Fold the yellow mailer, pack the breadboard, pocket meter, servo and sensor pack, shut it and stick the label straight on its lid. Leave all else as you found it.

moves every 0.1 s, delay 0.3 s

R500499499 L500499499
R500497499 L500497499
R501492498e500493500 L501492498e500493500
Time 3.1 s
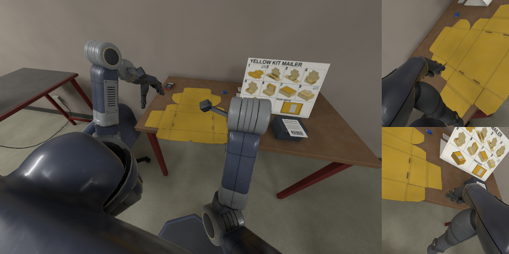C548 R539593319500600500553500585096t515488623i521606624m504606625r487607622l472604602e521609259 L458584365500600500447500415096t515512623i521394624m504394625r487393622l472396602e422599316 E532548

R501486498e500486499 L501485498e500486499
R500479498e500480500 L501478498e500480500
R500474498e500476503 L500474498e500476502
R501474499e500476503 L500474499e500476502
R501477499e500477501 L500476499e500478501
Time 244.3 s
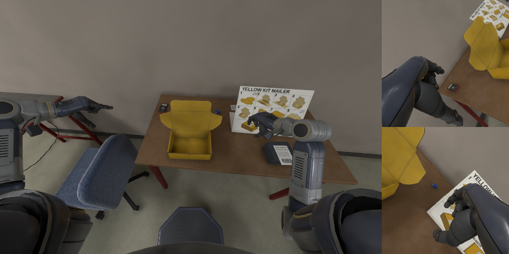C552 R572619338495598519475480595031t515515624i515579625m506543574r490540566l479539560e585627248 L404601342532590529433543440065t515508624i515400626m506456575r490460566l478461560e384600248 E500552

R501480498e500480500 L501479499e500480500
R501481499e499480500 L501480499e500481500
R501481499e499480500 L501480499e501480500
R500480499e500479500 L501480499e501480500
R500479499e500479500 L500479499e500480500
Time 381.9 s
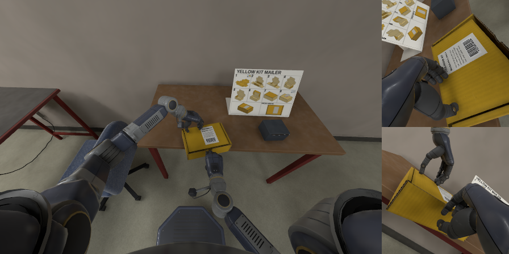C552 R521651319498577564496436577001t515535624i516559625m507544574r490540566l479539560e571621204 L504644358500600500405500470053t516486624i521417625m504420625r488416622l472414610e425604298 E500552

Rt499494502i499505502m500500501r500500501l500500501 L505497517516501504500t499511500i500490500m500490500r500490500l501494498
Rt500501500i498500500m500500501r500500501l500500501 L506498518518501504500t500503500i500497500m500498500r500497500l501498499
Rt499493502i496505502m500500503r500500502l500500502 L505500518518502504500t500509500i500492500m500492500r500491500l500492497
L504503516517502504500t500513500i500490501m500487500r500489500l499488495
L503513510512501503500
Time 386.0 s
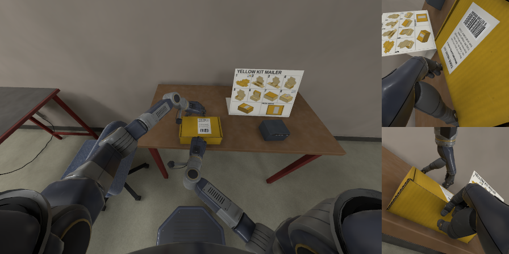C552 R507653341513577563514436575000t515535624i516558625m506544575r490540566l478539559e557634235 L506648388501591541400503496096t513509624i521393624m504398625r487397621l472398604e437596305 E500552

Li500507502
Lt502492501i501506502m500503500r500502500l499500500
L501495501499499500500t502490501i501507502m500504500l500499499
L501489505498496499500t502489501i501507502m500504500r500506500l500502501
Ri499504501 L502483504495491498500t502479499i500513502m500507500r500506500l500502501
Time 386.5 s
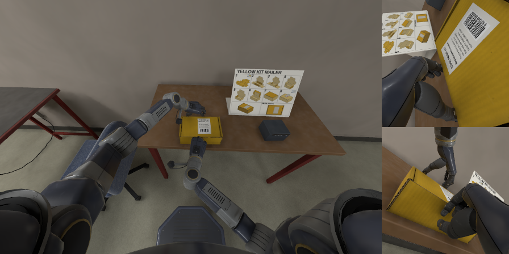C552 R507653341512577563514436575000t515535624i516558625m506544575r490540566l478539559e557634235 L506648388501591540400503496086t513500626i520398625m504400625r487397621l472401605e437596305 E500552

R502499499 L504480500492487497500t502475497i500514502m500508500r500505500
R509499495 L508482495490486496500t500515498i500494498m500502500r500503500l500502501e500488506
R518500491i500501500 L510487492490485496500t499516499i501496497m500505500r500509501l500507503
R522500492i500498499 L513493489490485496500t499510499i500499497m500505500r500513501l500511502
R524499497i500497499 L515497486490485496500t500498499i500506499m500508500r500512500l500511501
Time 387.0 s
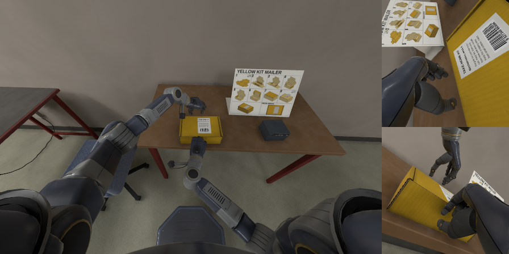C552 R508653341512577563514436575002t515535624i515561626m506544575r490540566l478539559e557634235 L507642388499595531402505481048t516474625i521414628m504410625r488405621l473404607e438593307 E500552

R519499503 L515498485490485496500t500490500i500511500m500512500r500511500l500510500
R512500506i500499500 L514498485490484496500t500494500i500512500m500512500
R506500504 L514499485490484496500t500490500i500511500m500512500r500511500l500510500
L513501485490485496500t500491500i500512500m500505500r500505500l500505500
L509506486493490497500t500497500i500505500m500505500r500506500l500504500
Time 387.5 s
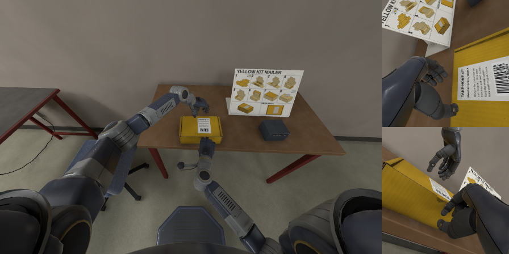C552 R519653340512577563514436575001t515535624i516559625m506544575r490540566l478539559e559632226 L515639382500599512412506453051t515485625i521417626m504421626r488422622l473420609e438591308 E500552

L505513489497495499500t500496500i500506500l500502500
L502513493t500494498i500504499m500503499
L501509494t500498500i500503500m500501500
L500504490t500499500l500501500
L499504483t500499500i500501500e490505496
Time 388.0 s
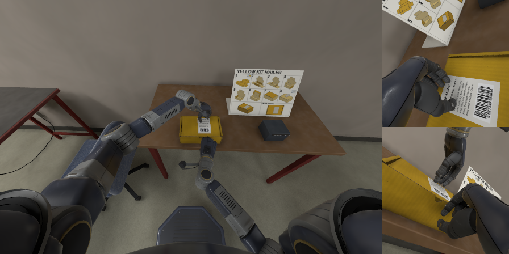C552 R520653340513577563514436575001t515535624i516558626m506544575r490540566l478539559e559632226 L520643375503600500423503437031t515476625i521430626m504431626r488431622l472428609e440593307 E500552

L499504479499500500500t501494499i500504499m500502500e488506495
L499504479e489507494
L499503479t501498500i500502500m500501500e490507494
L499503479t500501500i500499500
L499502479t500503500m500499500
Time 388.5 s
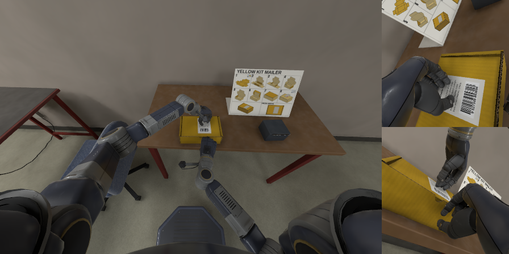C552 R520653340513577563514436575001t515535624i516558626m506544575r490540566l478539559e559632226 L520644368504600501423503437021t515469623i521435625m504433625r488431622l472429609e436596305 E500552

L499502479t500504501i500498500
L499502479m500499501
L499500480t500503501m500499501
L498490487t500503501
R501499498501500500500t500496500i499504500 L494477495i500499500
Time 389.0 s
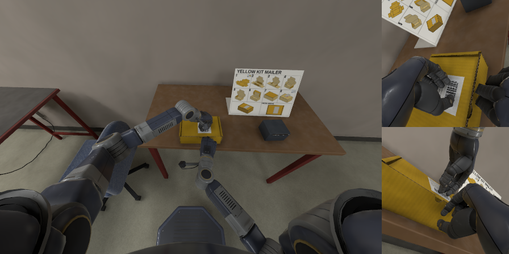C552 R520653340513577563514436575001t515535624i516558626m506544575r490540566l478539559e559632226 L520644358504600500423503437021t515470623i521434625m504433624r488431622l472429609e431600302 E500552

R512490487503501500500t500493500i499507500 L482472498499495499500t500502500i500498500m500499500r500499500l500499500e484492500
R524480474504502499500t500497500i499503500 L468475496499489497500t500503500i500497500m500498500r500498500l500498500e474498492
R534473479505502499500t500491500i499509500 L458479495499485497500t500509500i500492500m500492500r500492500l500492500
R540469494506502499500t500497500i500503500 L454481494498484497500t500505500i500497500m500497500r500497500l500497500
R543468504506502498500t500490500i500510500 L452483495497484496500t500510500i500491500m500490500r500491500l500492500
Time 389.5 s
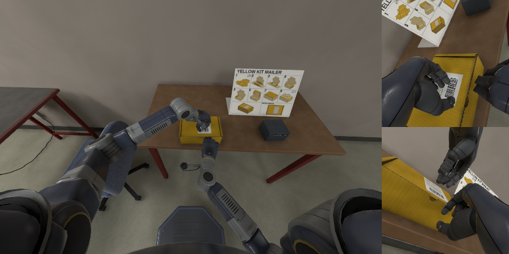C552 R523650337513575565515434574007t515531624i515563626m506544575r490540566l478539559e560631222 L514636353505600500426503433026t515473624i521432625m504432625r488431622l472429609e426599300 E500552

R543468507506502498500t500498500i500502500 L451483495497483496500t501503500i500497500m500497500r500498500l500498500e473506476
R543468510506502499500t501491500i500509500 L452483494498483497500t501510500i500490500m500490500r500490500l500490500e475504476
R542470513506502499500t501498500i500502500 L452483494498483497500t500503500i500497500m500498500r500498500l500498500e478503477
R540472516506502499500t500490500i500510500 L454484494498484497500t500510500i500491500m500491500r500491500l500491499e481503478
R536474516505502499500t500485500i500515500 L459485495498485497500t500508500i500492500m500492500r500492500e484502480
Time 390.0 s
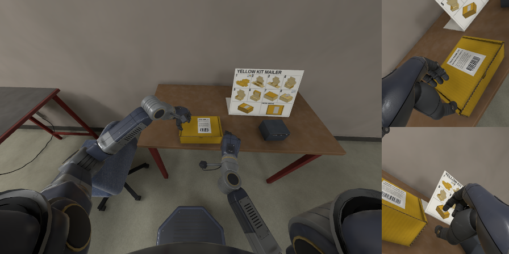C552 R545633336517568572515426566019t515523624i515571626m506544575r490540566l478539559e562627209 L489625351513599499451505413046t515483624i521423625m504422625r488422622l472420610e410603289 E500552

R523483511503502499500 L474490497498491498500t500507500
L491496498l501498499
R502499499
hold
hold
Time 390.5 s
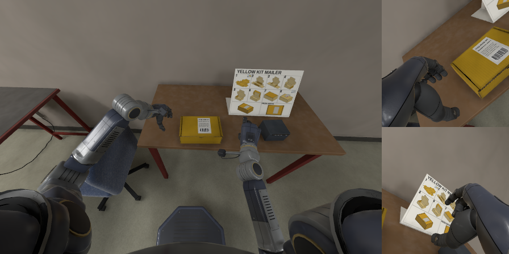C552 R563621344521562576516421560045t515506624i515589626m506544575r490540566l478539559e558629213 L470619349518598500473505404069t515495624i521411625m504411625r487411622l472409609e401605278 E500552

L500500499l500501501
hold
R499500499 L500500499500499500500l500501500
hold
hold
hold
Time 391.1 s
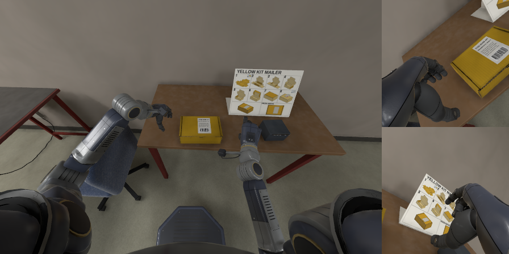C552 R563621343521562576516421560047t515504624i515589626m506544575r490540566l478539559e558629213 L470619349518598499473504404070t515496624i521411625m504411625r487410622l473409609e401605278 E500552

Ll499496499
hold
hold
hold
hold
hold
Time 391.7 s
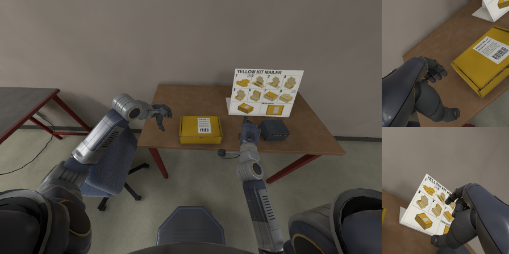C552 R562621343521562576516421560047t515504624i515589626m506544575r490540566l478539559e558629213 L470619349518598499473504404070t515496624i521411625m504411625r487410622l473410609e401605278 E500552

hold
hold
hold
hold
hold
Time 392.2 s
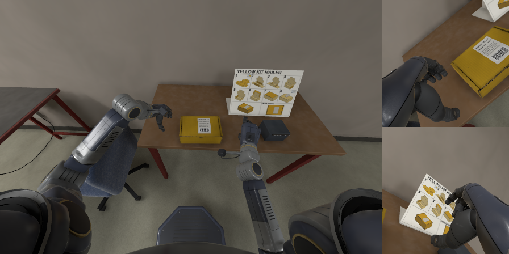C552 R562621343521562576516421560047t515504624i515589626m506544575r490540566l478539559e558629213 L470619349518598499473504404070t515496624i521411625m504411625r487410622l472409608e401605278 E500552

hold
hold
hold
hold
hold
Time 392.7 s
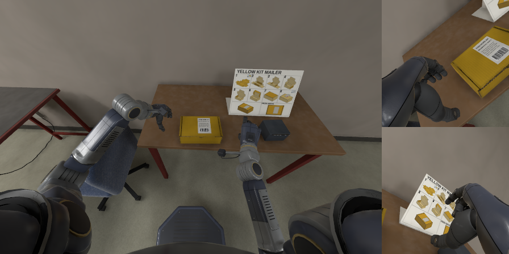C552 R562621343521562576516421560047t515504624i515589626m506544575r490540566l478539559e558629213 L470619349518598499473504404070t515496624i521411625m504411625r487410622l472409608e401605278 E500552

done
